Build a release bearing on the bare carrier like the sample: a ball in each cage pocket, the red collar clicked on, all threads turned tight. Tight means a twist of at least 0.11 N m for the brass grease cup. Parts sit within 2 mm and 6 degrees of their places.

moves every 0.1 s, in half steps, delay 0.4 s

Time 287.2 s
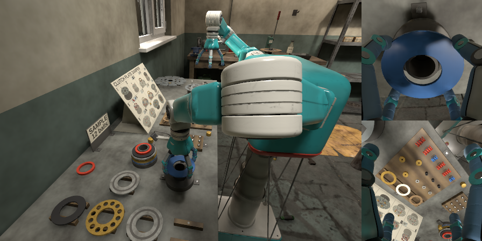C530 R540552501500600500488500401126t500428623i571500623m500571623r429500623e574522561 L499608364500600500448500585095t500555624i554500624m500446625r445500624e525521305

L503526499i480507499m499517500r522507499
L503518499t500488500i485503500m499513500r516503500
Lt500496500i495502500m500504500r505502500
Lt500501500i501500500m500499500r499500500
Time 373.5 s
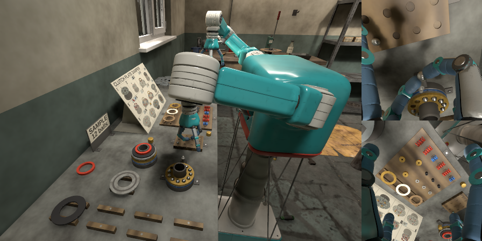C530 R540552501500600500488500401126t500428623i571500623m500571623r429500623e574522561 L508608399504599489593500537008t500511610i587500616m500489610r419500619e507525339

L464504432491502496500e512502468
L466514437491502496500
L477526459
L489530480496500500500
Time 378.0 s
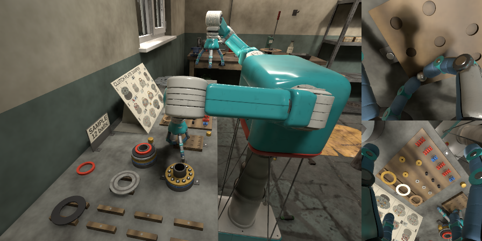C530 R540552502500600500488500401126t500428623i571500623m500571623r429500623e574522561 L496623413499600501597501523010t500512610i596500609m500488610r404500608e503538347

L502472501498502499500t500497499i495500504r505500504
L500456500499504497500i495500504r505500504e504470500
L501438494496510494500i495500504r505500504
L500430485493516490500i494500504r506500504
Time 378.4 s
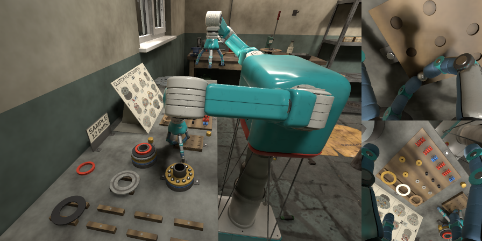C530 R540552502500600500488500401126t500428623i571500623m500571623r429500623e574522561 L496623413499600501597501523009t500512610i594500610m500490610r405500609e503538347

L502444461491520490500i497500502r506500504
L501464437491520490500r506500504
L502482422490520489500i498500501r506500503
L501494418490520489500
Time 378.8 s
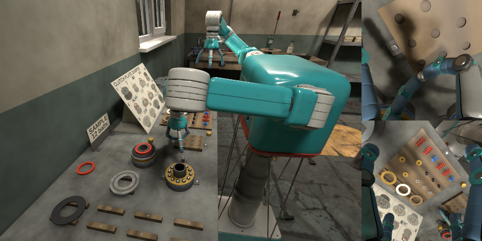C530 R539552502500600500488500401126t500428623i571500623m500571623r429500623e574522561 L496616412501600500598499520008t500511610i589500614m500490610r410500613e504532346

L501504419490520489500
L502510420490520489500i498500501r501500501
L502518422489520491500
L501524428488520493500e510504472
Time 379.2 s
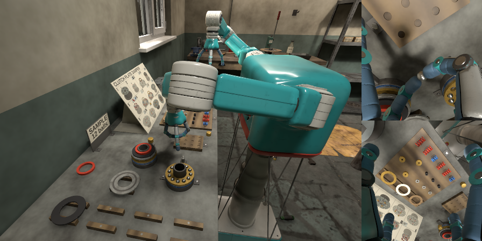C530 R540552501500600500488500401126t500428623i571500623m500571623r429500623e574522561 L496606400508599491600492504008t500511610i585500617m500490610r417500618e506528337

L503526444492516494500i498500501
L502524461493510495500
L500514480
L501504494
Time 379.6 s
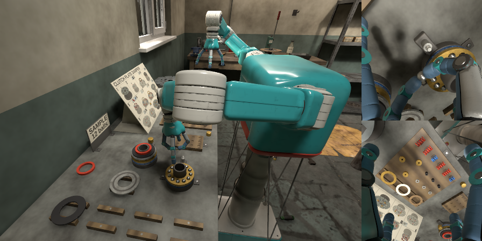C530 R539552502500600500488500401126t500428623i571500623m500571623r429500623e574522561 L496608385514598483599485492008t500511610i582500619m500490610r420500619e509530327

hold
hold
L502504501
L503512503500502500500t500498499i499500500m500502499
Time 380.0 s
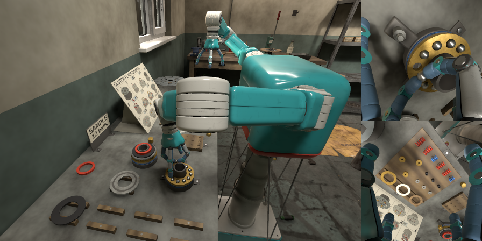C530 R540552501500600500488500401126t500428623i571500623m500571623r429500623e574522561 L496614373516596476596480483008t500511610i581500619m500490610r420500620e510532324

L503512503t500499500m500501500
L502508501t500501500i501500500m500499500
Lt500502500i501500500m500498500
L503500499
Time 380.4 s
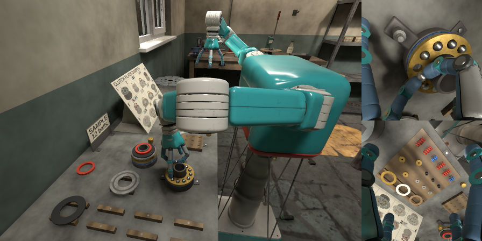C530 R540552501500600500488500401126t500428623i571500623m500571623r429500623e574522561 L496615373516596476596480483008t500511610i580500620m500490610r420500620e510532324

Lt500502500
L500494500i507500495m500498500r492500495
L495480498500498500500i510500493m500498501r489500493
L485462494501492503500t500501501i511500492m500498501r489500493
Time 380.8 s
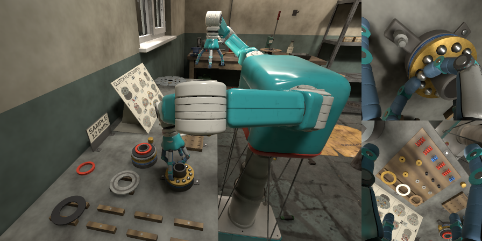C530 R540552501500600500488500401126t500428623i571500623m500571623r429500623e574522561 L496617374516596476596480482011t500513610i581500619m500488610r420500620e509533325

L467450485507480505500i509500494r490500493
L447444477509466508500i506500496r493500495
L432444470509458510500i504500497
L428448470509456510500i502500498m500499500r498500498
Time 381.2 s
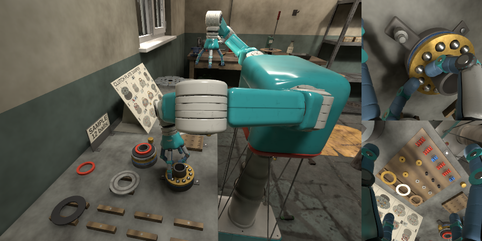C530 R539552502500600500488500401126t500428623i571500623m500571623r429500623e574522561 L495615373516596476596480483015t500514610i585500616m500486610r415500617e509533324

L422462470510456511500r498500498
L419482466508456512500e502500496
L419512466507456514500i502500498
L422532470504458515500i503500497
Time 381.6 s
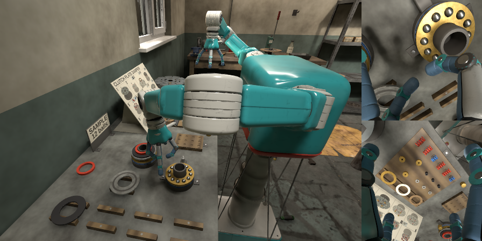C530 R540552501500600500488500401126t500428623i571500623m500571623r429500623e574522561 L483603369515598486599486508016t500515611i595500609m500485611r405500610e513528319

L428544470502458514500
L435544474502462514500
L456540481501470512500i502500498
L476530490501480507500
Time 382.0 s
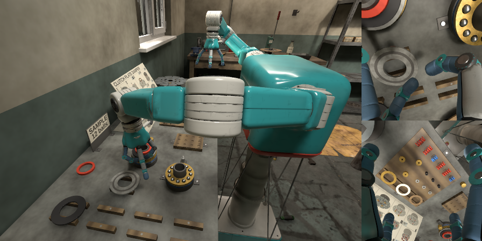C530 R540552501500600500488500401126t500428623i571500623m500571623r429500623e574522561 L467601363510599496593492535017t500515611i594500611m500485611r406500610e513529318

L491516496
L498504499501498503500
Li502500498
hold
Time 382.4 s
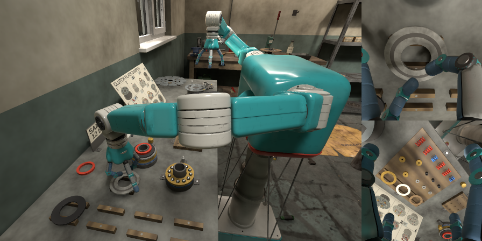C530 R539552501500600500488500401126t500428623i571500623m500571623r429500623e574522561 L452612358501600500579499561017t500515611i594500611m500485611r406500610e511536320

hold
Li502500498
Lt500502502i501500499m500498503r498500499
Lt500514510i496500503m500486510r504500503
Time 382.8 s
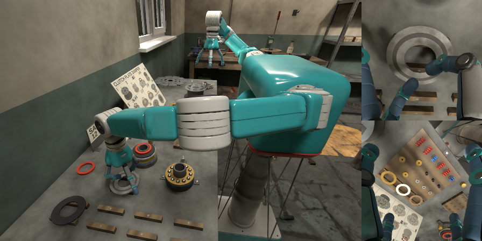C530 R540552501500600500488500401126t500428623i571500623m500571623r429500623e574522561 L451613358500600500578500563017t500515611i593500612m500485611r406500610e510538320

Lt500533514i489500507m500465515r513500509
Lt500545510i484500509m500451510r519500512
Lt500543502i486500507m500456502r518500510
Li493500503
Li499500499
Li502500498
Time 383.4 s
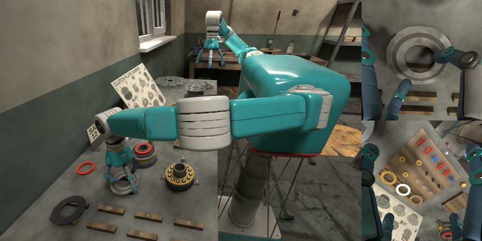C530 R539552502500600500488500401126t500428623i571500623m500571623r429500623e574522561 L451613358500600500578500563061t500537624i583500619m500463625r412500615e510538320

Li503500497
L500504500t500495499i499500497m500504499r505500500
L497516501498500499500
L497524501i499500498m500504500r505500500
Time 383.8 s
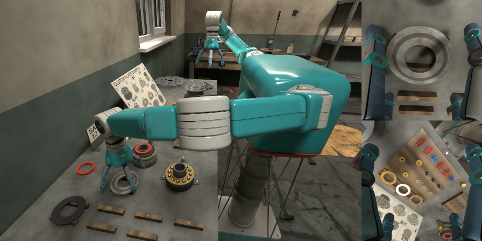C530 R539552502500600500488500401126t500428623i571500623m500571623r429500623e574522561 L451613358500600500578500563126t500572624i569500626m500428624r427500623e510538320

L497526501t500497500i498500499m500503500r504500500
L500522500t500496502i494500502m500507502r506500502
L502516501t500499501i498500500m500502500r501500500
L502506501t500496501i492500501m500508501r508500501
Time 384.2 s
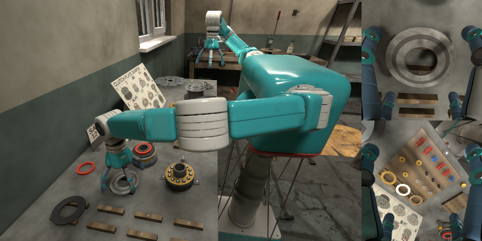C530 R540552501500600500488500401126t500428623i571500623m500571623r429500623e574522561 L451616358500600500578500563122t500568623i567500624m500432623r432500623e510539321

Lt500501499i501500499m500499499r499500499
L501498498t500495500i493500501m500508501r508500501
Lt500499499i499500499m500501499r501500499
Lt500490499i491500499m500509499r509500499
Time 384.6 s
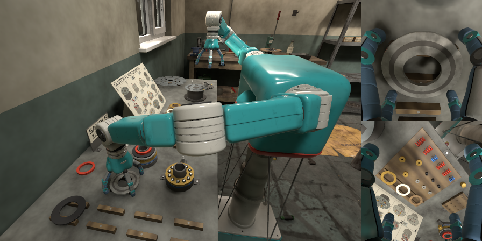C530 R539552501500600500488500401126t500428623i571500623m500571623r429500623e574522561 L450620358500600500578500563115t500565624i564500624m500436624r436500624e509542322

Li495500499m500504499r504500499
Lt500498501i497500501m500503501r503500501
Lt500495502i487500502m500510502r512500502
Lt500488501i477500500m500521500r523500500
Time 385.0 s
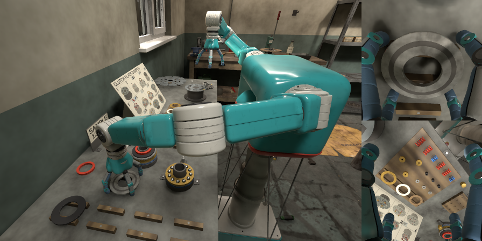C530 R539552501500600500488500401126t500428623i571500623m500571623r429500623e574522561 L450621358500600500578500563106t500561624i559500624m500441624r441500624e509542322

L504494500t500487500i476500500m500522499r524500499
L506484501m500520499r522500499
L513470501r520500500
L529456504t500487500i481500500
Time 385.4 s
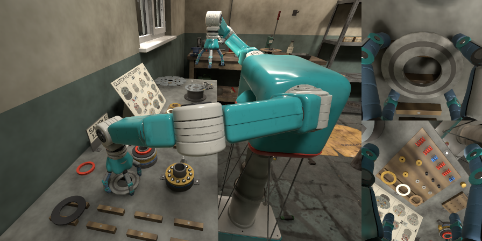C530 R539552502500600500488500401126t500428623i571500623m500571623r429500623e574522561 L450621358500600500578500563095t500555624i557500624m500447625r444500624e509542322

L548448510m500520499e521452472
L569448511r521500499
L584452513
L592460514
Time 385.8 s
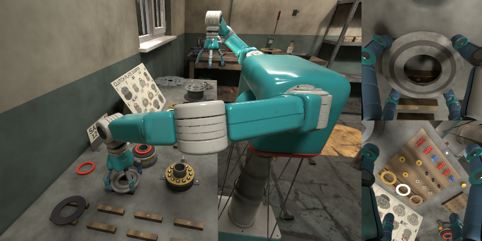C530 R539552501500600500488500401126t500428623i571500623m500571623r429500623e574522561 L452617358500600499578500563094t500555624i553500624m500448625r446500624e509540321

L594468515
L596480516
L596490516
L588498515e521488481
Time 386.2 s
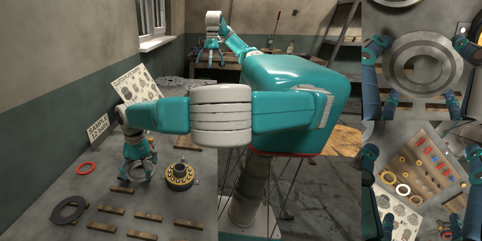C530 R539552501500600500488500401126t500428623i571500623m500571623r429500623e574522561 L467607360500600499578501563094t500555624i553500625m500448625r446500624e516530313

L576502512e516488488
L559502511e510494491
L541502507e507498494
L521502503e503498497
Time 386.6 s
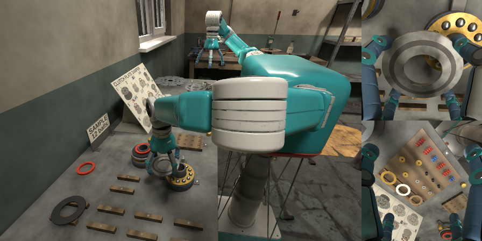C530 R540552501500600500488500401126t500428623i571500623m500571623r429500623e574522561 L488605363500600499578501563094t500555624i553500625m500448625r446500624e523525306

hold
hold
L502496501
hold
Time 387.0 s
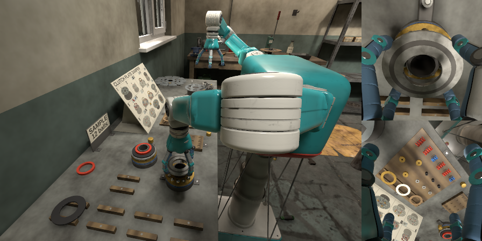C530 R540552501500600500488500401126t500428623i571500623m500571623r429500623e574522561 L499606365500600499578500563094t500555624i553500625m500448625r446500624e525524303

L500504500i482501500m499520499r520501500
L496514498i482501500m499520499r520501500
L496522498i482501499m499520499r520501499
L501524498i482501499m498520499r521501499
L503518499i482501500m498520499r521501499
